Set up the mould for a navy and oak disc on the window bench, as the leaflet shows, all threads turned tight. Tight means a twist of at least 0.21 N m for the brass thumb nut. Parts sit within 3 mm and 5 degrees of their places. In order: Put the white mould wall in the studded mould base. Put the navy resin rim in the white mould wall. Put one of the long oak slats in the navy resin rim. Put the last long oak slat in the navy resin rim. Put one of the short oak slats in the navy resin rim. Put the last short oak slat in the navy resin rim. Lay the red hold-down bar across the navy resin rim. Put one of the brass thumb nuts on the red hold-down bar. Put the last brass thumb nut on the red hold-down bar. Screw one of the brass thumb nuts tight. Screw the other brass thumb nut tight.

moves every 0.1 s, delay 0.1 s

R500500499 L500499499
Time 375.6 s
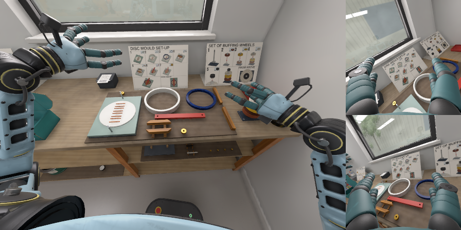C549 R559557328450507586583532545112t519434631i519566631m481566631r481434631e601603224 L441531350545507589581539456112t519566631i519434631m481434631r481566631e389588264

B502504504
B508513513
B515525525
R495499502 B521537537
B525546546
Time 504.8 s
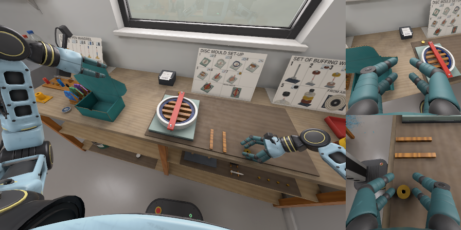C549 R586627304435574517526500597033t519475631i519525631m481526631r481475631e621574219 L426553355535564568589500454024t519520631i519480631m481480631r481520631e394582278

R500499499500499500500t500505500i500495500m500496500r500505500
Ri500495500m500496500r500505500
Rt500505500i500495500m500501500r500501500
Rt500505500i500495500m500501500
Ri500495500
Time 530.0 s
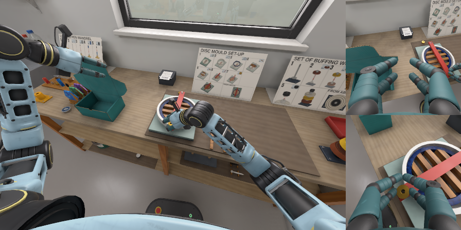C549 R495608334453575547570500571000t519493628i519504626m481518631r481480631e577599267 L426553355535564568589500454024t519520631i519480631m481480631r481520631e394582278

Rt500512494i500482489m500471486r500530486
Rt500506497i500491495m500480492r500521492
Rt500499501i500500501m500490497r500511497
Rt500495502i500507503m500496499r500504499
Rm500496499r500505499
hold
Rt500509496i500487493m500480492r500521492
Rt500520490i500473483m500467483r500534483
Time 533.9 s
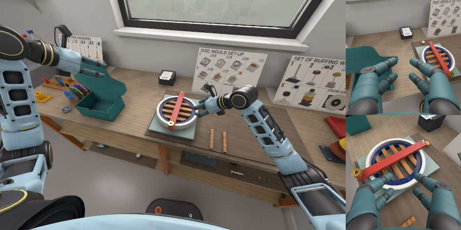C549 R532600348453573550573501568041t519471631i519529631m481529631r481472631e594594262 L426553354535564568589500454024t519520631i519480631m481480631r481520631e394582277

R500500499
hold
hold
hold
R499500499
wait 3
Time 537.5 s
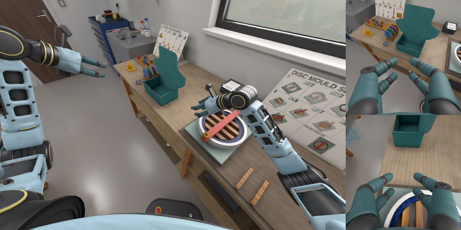C549 R531600348453573550573500568041t519471631i519529631m481529631r481472631e594594262 L426553354535564568589500454024t519520631i519480631m481480631r481520631e394582277

R515501505
R532503511500501500500
R550506518501502501500
R562507522501503501500
R568508525
R570508526501503500500
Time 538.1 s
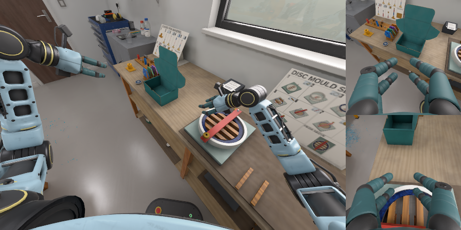C549 R544602353454573551574501567041t519471631i519528631m481529631r481472631e597592260 L426553354535564568589500454024t519520631i519480631m481480631r481520631e394582277

R570508526
R570508526502503500500
R570508526502503500500
R570508526502503500500
R569510526501503500500
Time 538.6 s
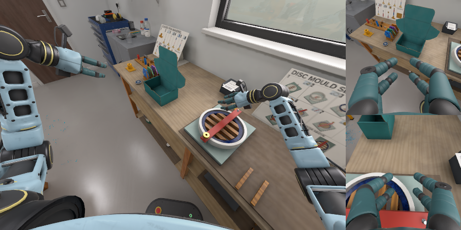C549 R573606364454571553576500565041t519471631i519528631m481529631r481472631e601588261 L426553354535564568589500454024t519520631i519480631m481480631r481520631e394582277

R565513524501503500500
R551519518
R535524512
R518519506500502499500
R507511502
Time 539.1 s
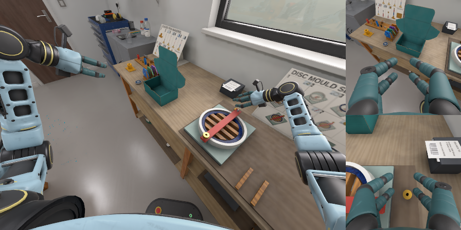C549 R597612373455570555578501563041t519471631i519528631m481529631r481472631e599580270 L426553354535564568589500454024t519520631i519480631m481480631r481520631e394582277

hold
hold
hold
hold
hold
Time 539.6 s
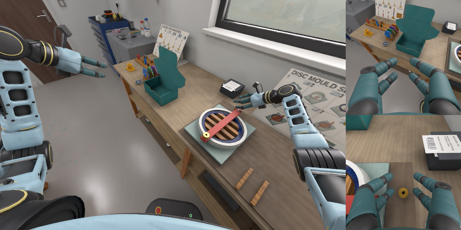C549 R599615374456571555579500562041t519471631i519528631m481529631r481472631e598579271 L426553354535564568589500454024t519520631i519480631m481480631r481520631e394582277

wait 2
R500509499t500503499i500497499m500498500r500503499
R499520498501500500500t500506498i500491498m500492499r500508498
R499526498t500502500i500497500m500498500r500503500
R500525498t500505499i500492499m500493499r500507499
R499524498t500498501i500503501m500502501r500495502
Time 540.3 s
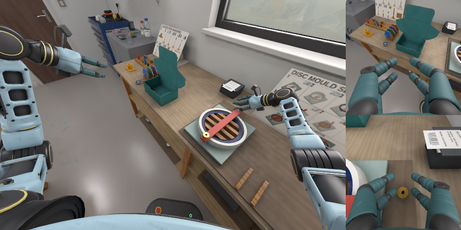C549 R599620374456570556578500562032t519475630i519523630m481524630r481479630e597580271 L426553354535564568589500454024t519520631i519480631m481480631r481520631e394582277

R498517499r500492502
R498510498r500493501
Rr500497500
R500504498t500498500
Rt500505500i500495500m500495500r500506500
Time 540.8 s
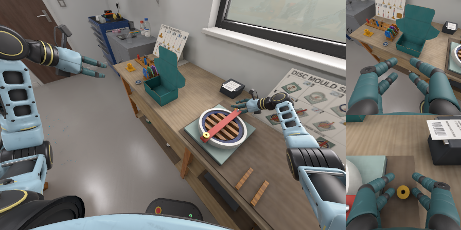C549 R599626374456570555579501562035t519475631i519526631m481526631r481473631e595581272 L426553354535564568589500454024t519520631i519480631m481480631r481520631e394582277

Ri500495500r500505500
Rt500505500i500495500m500495500r500505500
Rt500505500i500495500m500495500r500505500
Rt500505500i500495500m500495500r500505500
Rt500505500i500495500m500498500r500505500
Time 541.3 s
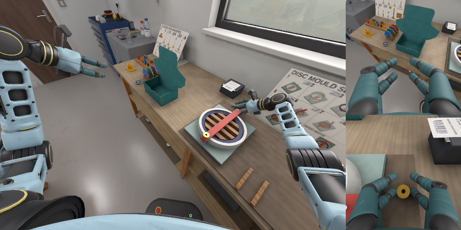C549 R599627374456570556579500562022t519481631i519520631m481521631r481478631e595581272 L426553354535564568589500454024t519520631i519480631m481480631r481520631e394582277

Rt500505500i500495500m500500499r500500499
Rt500505500i500495500m500500499r500500499
Rt500505500i500495500
Rt500505500i500495500
Rt500505500i500495500
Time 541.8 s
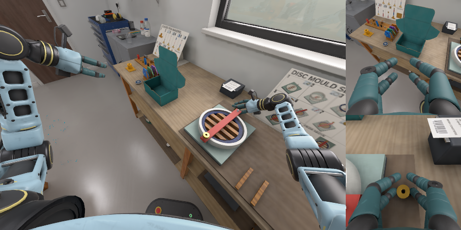C549 R599627374456570556579500562008t519489631i519513631m481521631r481478631e595581272 L426553354535564568589500454024t519520631i519480631m481480631r481520631e394582277

Rt500505500i500495500m500500501
Rt500505500i500495500m500500501
Ri500495500m500500501
Rt500502499i500497499m500496499r500504499
Rt500509495i500485493m500483494r500516495
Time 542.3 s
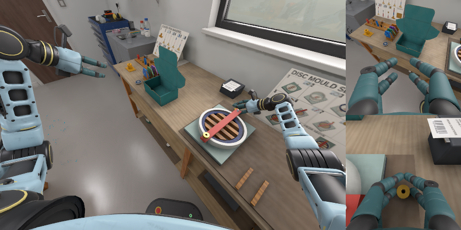C549 R599627374456570556579500562000t518494632i519508632m481521632r481478631e595581272 L426553354535564568589500454024t519520631i519480631m481480631r481520631e394582277

Rt500504497i500493496m500491497r500508498
Rt500502499i500496498m500495498r500504499
Ri500497498
hold
Rt500502499i500497498
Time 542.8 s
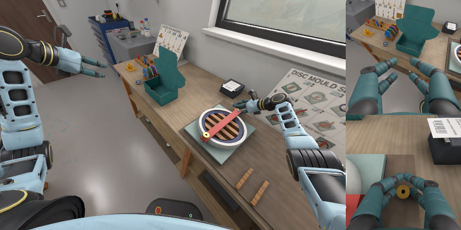C549 R599627374456570556579500562000t518494631i519507631m481520631r481479631e595581272 L426553354535564568589500454024t519520631i519480631m481480631r481520631e394582277

hold
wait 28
R500496498
R500481498
R499462498
R498443496
